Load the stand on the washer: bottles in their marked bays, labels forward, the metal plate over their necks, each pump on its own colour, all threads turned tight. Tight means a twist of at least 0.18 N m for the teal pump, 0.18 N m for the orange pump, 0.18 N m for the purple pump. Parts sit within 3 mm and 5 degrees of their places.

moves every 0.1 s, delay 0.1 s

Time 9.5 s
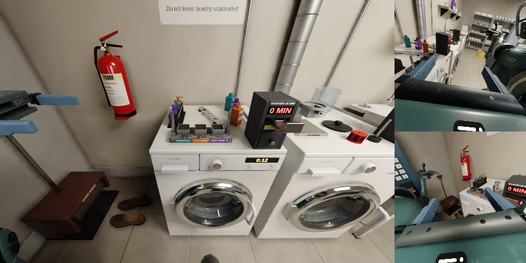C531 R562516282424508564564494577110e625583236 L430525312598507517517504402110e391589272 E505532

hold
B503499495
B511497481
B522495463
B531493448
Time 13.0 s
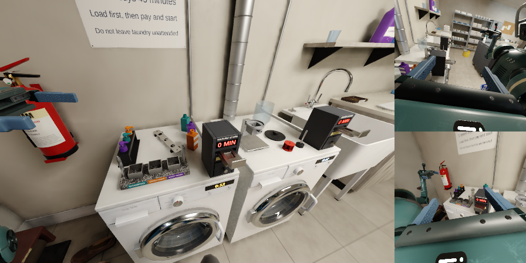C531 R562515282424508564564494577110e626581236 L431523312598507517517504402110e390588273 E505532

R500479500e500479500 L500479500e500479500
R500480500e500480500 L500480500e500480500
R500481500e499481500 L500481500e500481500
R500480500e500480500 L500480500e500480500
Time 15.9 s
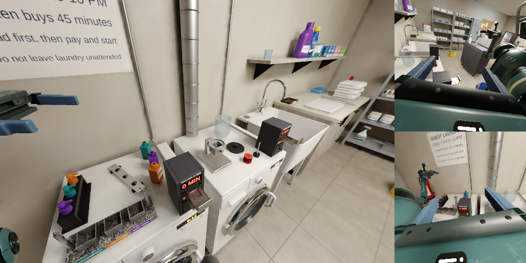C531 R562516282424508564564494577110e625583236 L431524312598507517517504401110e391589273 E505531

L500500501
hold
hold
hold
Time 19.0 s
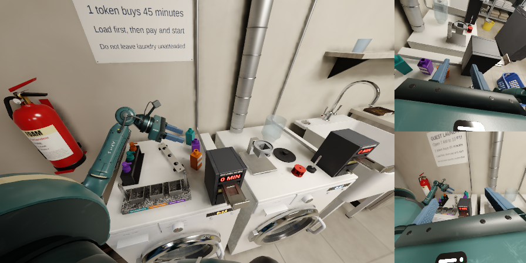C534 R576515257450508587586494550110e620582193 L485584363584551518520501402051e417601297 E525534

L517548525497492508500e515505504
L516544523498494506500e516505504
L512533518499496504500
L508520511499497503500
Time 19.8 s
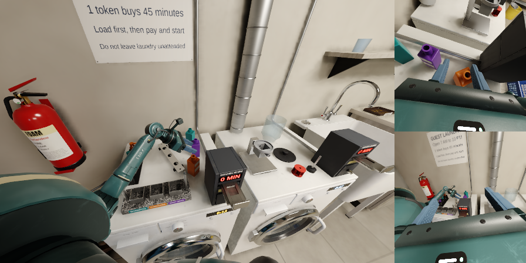C534 R576515257450508587586494550110e620581193 L494610377572565525533500406051e426603299 E525534

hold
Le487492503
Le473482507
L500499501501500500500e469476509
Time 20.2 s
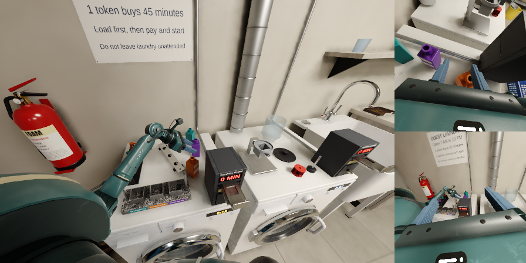C534 R576515257450508587586494550110e619582193 L494610377572564525533500406051e424602300 E525534

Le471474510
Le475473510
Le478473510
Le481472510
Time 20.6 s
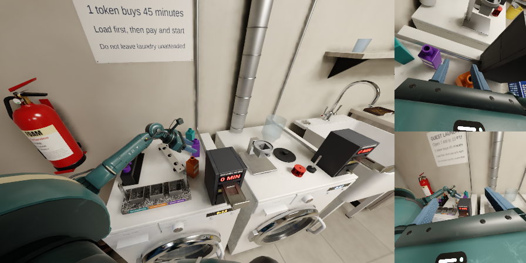C534 R576515257450508587586494550110e619582193 L494610377572565526534500406051e411591304 E525534

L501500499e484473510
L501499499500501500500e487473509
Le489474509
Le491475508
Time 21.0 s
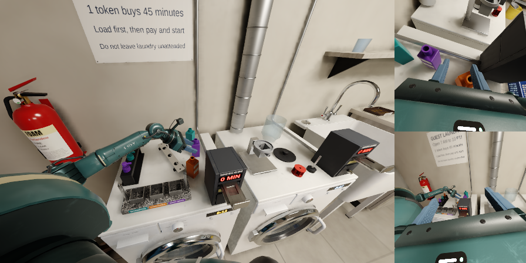C534 R576515257450508587586494550110e620581193 L494610377572565526533500406051e404579308 E525534

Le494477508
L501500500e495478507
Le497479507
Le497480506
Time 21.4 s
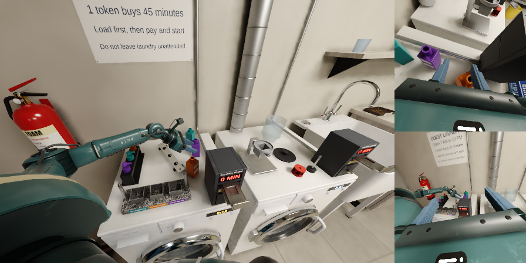C534 R576515257450508587586494550110e620581193 L494610377572565526534500406051e401569311 E525534

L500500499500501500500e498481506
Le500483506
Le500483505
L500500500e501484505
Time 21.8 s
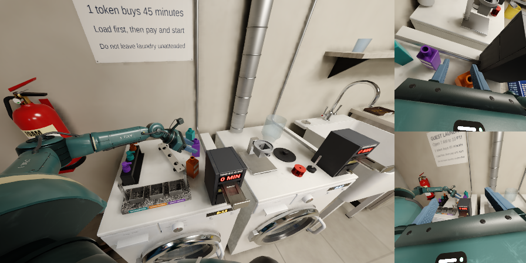C534 R576515257451508587586494550110e620581193 L494610377572564525533500406051e400560314 E525534

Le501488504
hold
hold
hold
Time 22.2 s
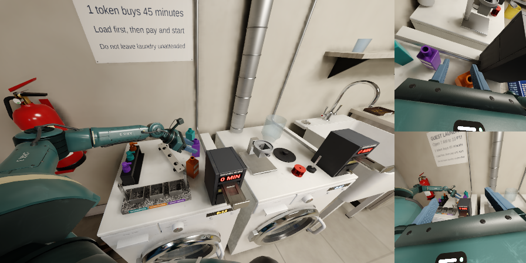C534 R576515257451508587586494550110e620582193 L494610377572564526533500406051e400556315 E525534

L498501494500494500500
L496501488500488500500
L495499487500485500500
L496499490500484500500
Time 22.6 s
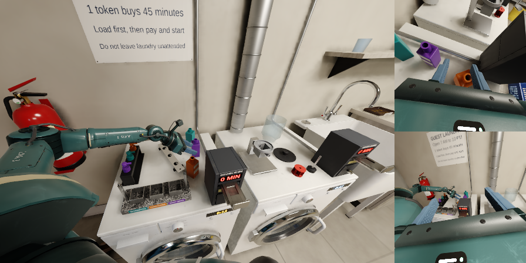C534 R576515257450508587586494550110e620581193 L493611374570565532541500409051e398554314 E525534

L496499491500483500500
L495500490500482500500
L495499489501481499500
L495499490501483499500
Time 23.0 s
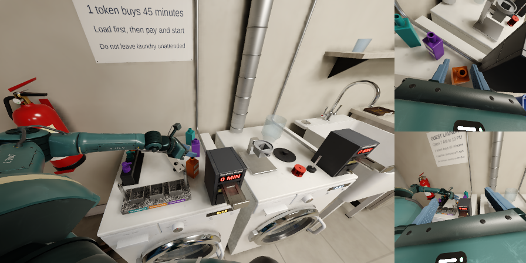C534 R576515257450508587586494550110e620581193 L492610370561565545559500419051e395554311 E525534

L496499491500488499500
L497499494500493499500
L498499497500497500500
L499500499
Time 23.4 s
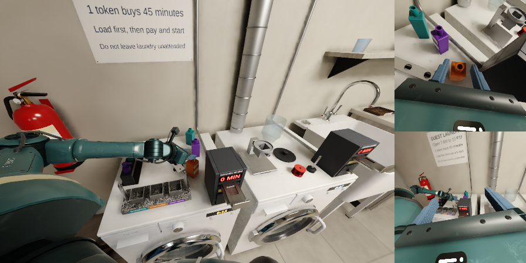C534 R576515257450508587586494550110e620581193 L490610365551564558575500434051e394556309 E525534

hold
hold
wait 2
L502506502500499500495
L505513504500499500490
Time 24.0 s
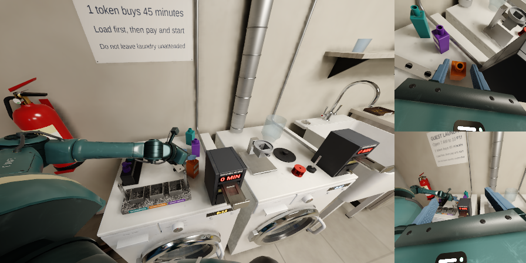C534 R576515257450508587586494550110e620581193 L490610364550564558576500435051e394556309 E525534

L507519505
L507521506500500500496
L506517504
L504511503
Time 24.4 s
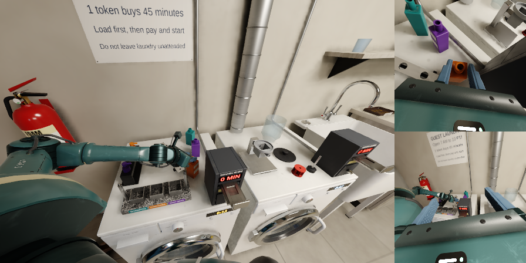C534 R576515257450508587586494550110e620581193 L492618367549565558576500435037e397561311 E525534

hold
hold
hold
L500500500500499500476
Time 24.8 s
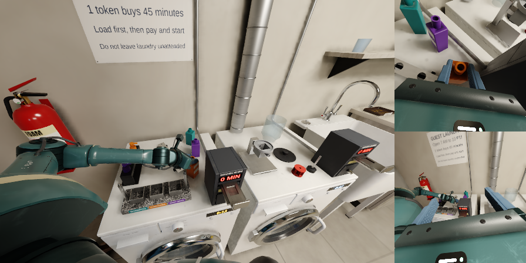C534 R576515257450508587586494550110e620581193 L493620367549564558576500435037e399563312 E525534

hold
hold
hold
hold
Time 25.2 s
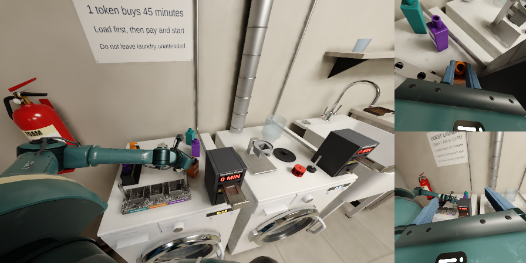C534 R576515257450508587586494550110e620581193 L493621367549564559577500436024e399563312 E525534

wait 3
L500486500
L500473500
L500470500
L499475500
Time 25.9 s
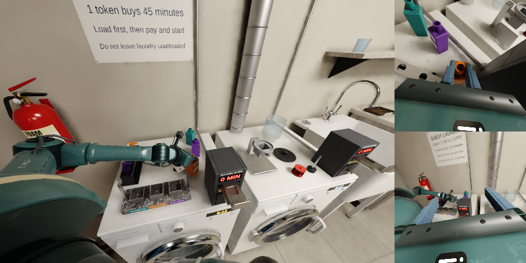C534 R576515257450508587586494550110e620581192 L493615367549565559577500436024e398560312 E525534

L500485500
L500495500
hold
hold
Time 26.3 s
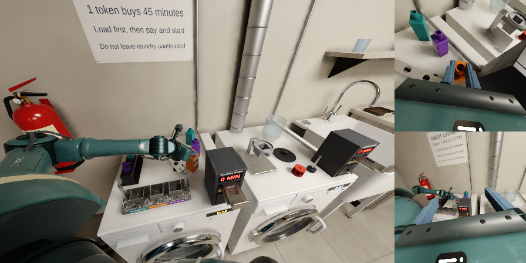C534 R576515257450508587586494550110e620581193 L493608367549565559577500436024e397558312 E525534

B499499500
B493495500
B483487501
B474479501
L501497497501500500500 B469475501
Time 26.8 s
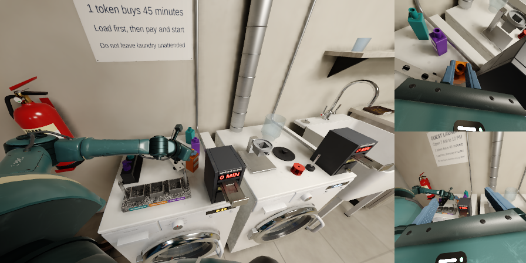C534 R576515257450508586586494550110e620581191 L493609367549565558577500436024e397558310 E525534

B471477501
B479483501
B491492501
L499501502
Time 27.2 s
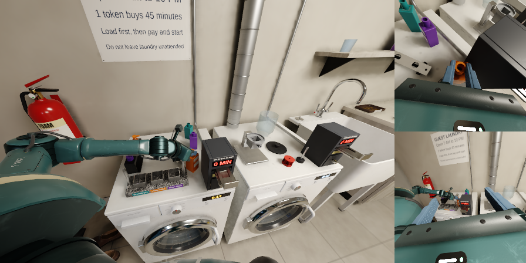C534 R576515257450508587586494550110e619582193 L493608368549564559577500436024e397558312 E525534

hold
hold
hold
hold
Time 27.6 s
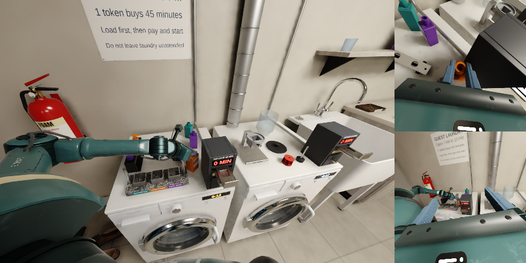C534 R576515257450508587586494550110e620581192 L493609367549564559577500436024e397558311 E525534

hold
hold
hold
L493495508500503500500
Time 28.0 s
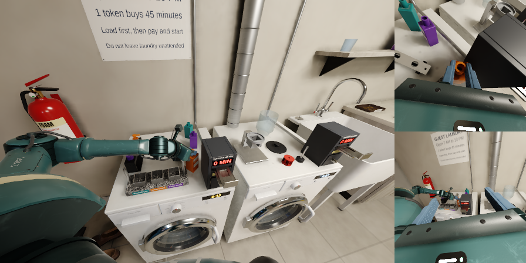C534 R576515257450508587586494550110e620581193 L493609367549564559577500436024e397558311 E525534

L484492515500506501500
L476490517499509501500
L472490515499511501500
L471488514500513500500
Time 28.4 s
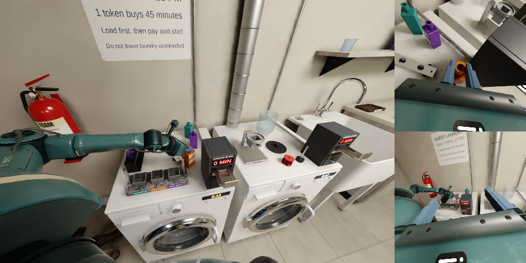C534 R576515257450508587586494550110e620581193 L487606372553565554571500430024e393554309 E525534

L471490504500515500500
L471493492500516500500
L472495485500517500500
L471495479501519500500
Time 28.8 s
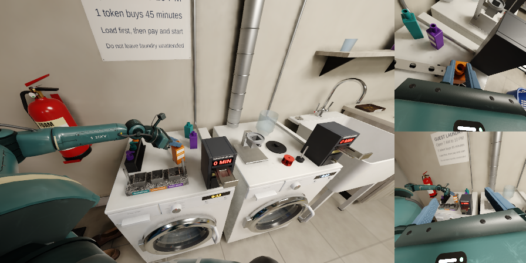C534 R576515257450508587586494550110e620581192 L474602374563565542556500417024e387548301 E525534

L468497466500522500500
L468499458500522499500
L471502459500518499500
L477505467500512500500
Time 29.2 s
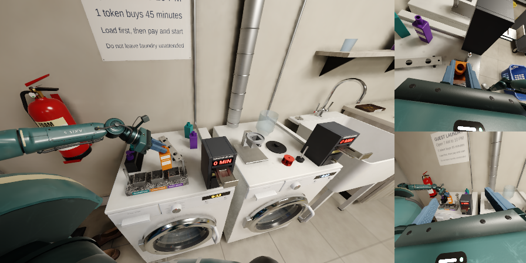C534 R576515257450508587586494550110e620581193 L460600361573565522529500404024e380542290 E525534

L485507478500508500500
L492507487500505500500
L496505494
L498502497
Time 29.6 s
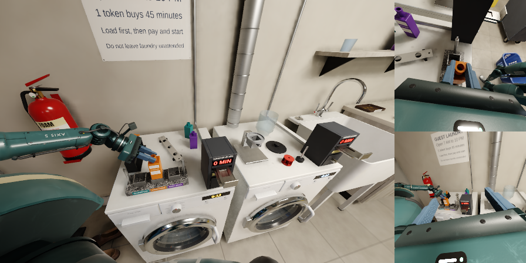C534 R576515257450508587586494550110e620581193 L453603351575565513517501401024e378539284 E525534

hold
hold
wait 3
L500499504
L499498508500500499500
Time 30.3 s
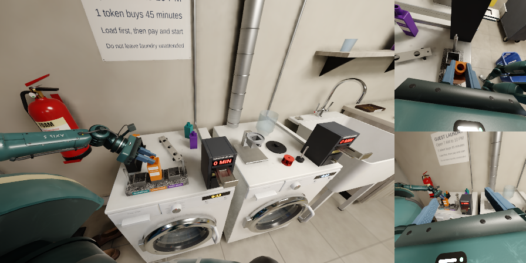C534 R576515257450508587586494550110e620581193 L452604350575565513516500401024e377539284 E525534

L498498509
L498498507501499499500
L499499504
hold
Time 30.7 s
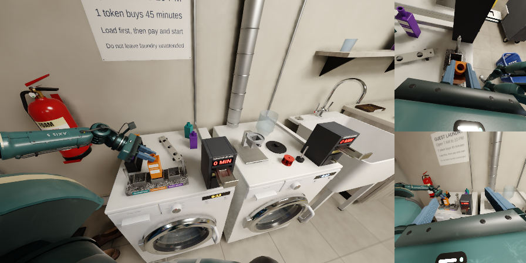C534 R576515257450508587586494550110e620581193 L452603354576564513517501401024e378540285 E525534

hold
L500499500
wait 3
L500500500
L500502500
L499504500
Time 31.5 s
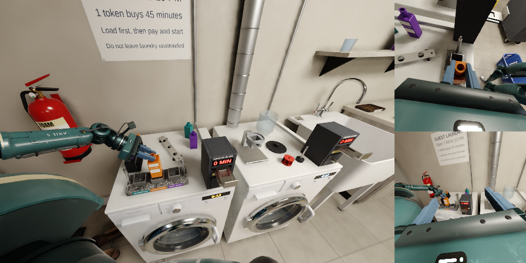C534 R576515257450508587586494550110e620581193 L452603354576564514517501401024e378540286 E525534

L499505500
L500505500
L500505500
L499505500
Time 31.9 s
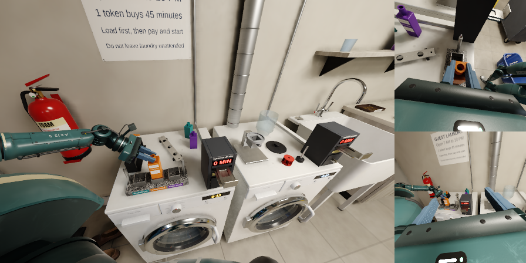C534 R576515257450508587586494550110e620581193 L452605354576564514517501401024e378540286 E525534

L500505500
L500505500
L500505500
L500505500500501500500
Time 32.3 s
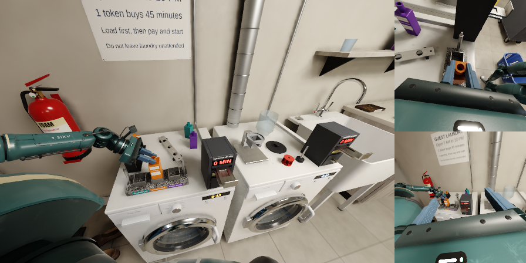C534 R576515257450508587586494550110e620581193 L452608354576564514517501401024e379541287 E525534

L500505499
L500505500
L500505500
L500505500
